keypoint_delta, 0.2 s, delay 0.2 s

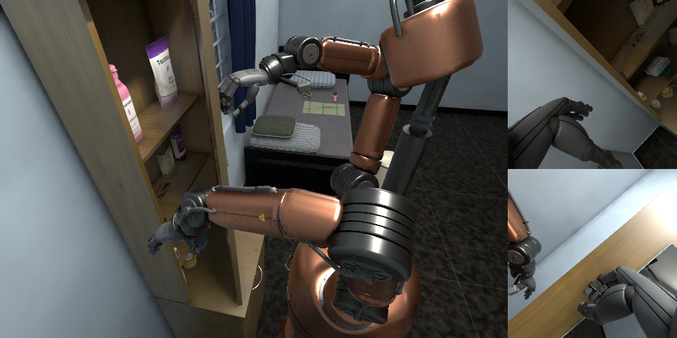R -60 293 574, -49 83 -25, -77 -55 -33, 13, tips 13 26 104, 18 52 106, 4 52 105, -10 52 102. L -203 569 399, 0 100 0, 98 0 -22, 81, tips 13 10 103, 18 -89 104, 3 -89 105, -11 -90 102. Camera 1120, -2 63 78, 100 3 0

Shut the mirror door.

R414505488493498500488490499t500500500i499501500m500500501r500501500 L500500500
